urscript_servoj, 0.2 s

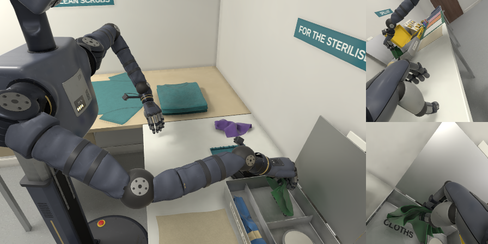R joints 59 12 -57 51 24 -33 33, 791 -76 990, 36 9 -93, 90 21 38, 1, tips 15 34 126, 21 49 125, 4 51 127, -13 47 122, -28 49 109. L joints 64 95 -121 118 0 24 39, 277 296 918, 16 -30 -94, -44 83 -34, 57, tips 15 -11 125, 21 -83 125, 4 -83 126, -13 -83 122, -28 -86 109. Torso joints 812. Base. Camera 496 -663 1611, -6 83 -56, 100 6 -1
servoj([1.0279, 0.2052, -1.0023, 0.8882, 0.4109, -0.5844, 0.5729]) # right
rq_move(253) # right
set_thumb([0.015, 0.034, 0.126]) # right
set_index([0.021, 0.049, 0.125]) # right
set_middle([0.004, 0.051, 0.127]) # right
set_ring([-0.013, 0.047, 0.122]) # right
set_little([-0.028, 0.049, 0.109]) # right
servoj([1.1111, 1.6654, -2.1185, 2.0680, 0.0032, 0.4182, 0.6884]) # left
rq_move(103) # left
set_thumb([0.015, -0.011, 0.125]) # left
set_index([0.021, -0.083, 0.125]) # left
set_middle([0.004, -0.083, 0.126]) # left
set_ring([-0.013, -0.083, 0.122]) # left
set_little([-0.028, -0.086, 0.109]) # left
set_torso([0.812])
set_base([0.000, 0.000, 0.0000])

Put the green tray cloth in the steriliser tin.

servoj([1.0227, 0.1875, -1.0037, 0.8325, 0.4123, -0.5399, 0.5595]) # right
rq_move(255) # right
set_thumb([0.016, 0.051, 0.121]) # right
set_index([0.020, 0.043, 0.123]) # right
set_middle([0.004, 0.047, 0.124]) # right
servoj([1.1111, 1.6655, -2.1190, 2.0685, 0.0040, 0.4178, 0.6873]) # left
rq_move(102) # left
